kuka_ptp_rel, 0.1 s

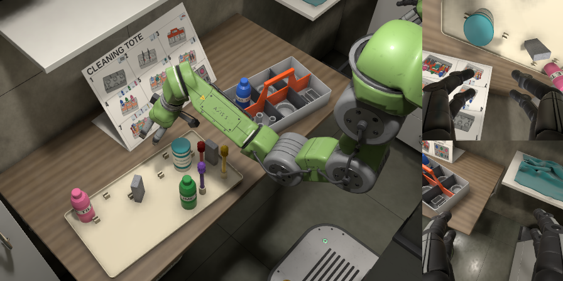R joints 79 -13 35 100 112 -146 69, 326 -489 260, 73 16 -67, 36 -92 18, 126, tips 18 -74 147, 18 74 147, -18 74 147, -18 -74 147. L joints 10 -4 44 74 34 -113 -47, 586 300 192, 37 11 -92, -30 96 0, 59, tips 19 37 146, 18 -37 147, -18 -38 146, -18 38 146. Torso joints 835. Base. Camera -79 778 1204, 41 -43 -80, -73 -68 -1

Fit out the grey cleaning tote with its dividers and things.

L: PTP_REL {A1 2.58, A2 1.31, A3 -0.97, A4 -0.90, A5 -0.48, A6 1.90, A7 -2.31}
L: GRIP(58.8)
